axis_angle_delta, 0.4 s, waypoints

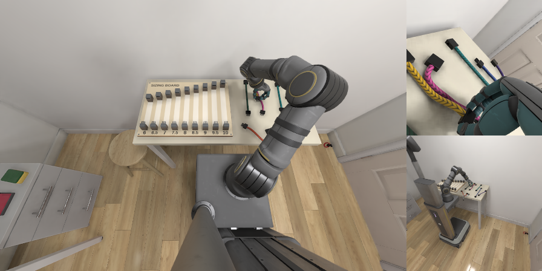R 488 -140 834, 0 0 -100, -5 -100 0, 21, tips 13 21 104, 17 55 105, 3 55 105. Base. Head 0 66. Camera 0 158 1415, 41 0 -91, 0 -100 0

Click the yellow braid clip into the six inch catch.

position: 3.6 -0.6 5.5; rotation: 0.00 0.00 1.00 18.7; gripper: 0.6; thumb: 0.2 1.9 -0.6; index: 0.0 -1.2 -0.4; middle: 0.0 -0.7 -0.2
base: 0.0 0.0 0.0
